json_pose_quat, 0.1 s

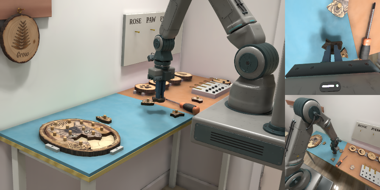R 471 -102 858, 0 0 -100, -32 -95 0, 9. Base. Camera -277 1208 1331, 51 -80 -30, -83 -55 6
{"arm": {"position": [0.471, -0.102, 0.858], "rotation": [0.000, -0.986, 0.164, -0.001], "gripper": 0.009}, "base": [0.000, 0.000, 0.000]}

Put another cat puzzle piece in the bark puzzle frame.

{"arm": {"position": [0.477, -0.048, 0.860], "rotation": [0.000, -0.991, 0.134, -0.001], "gripper": 0.000}}
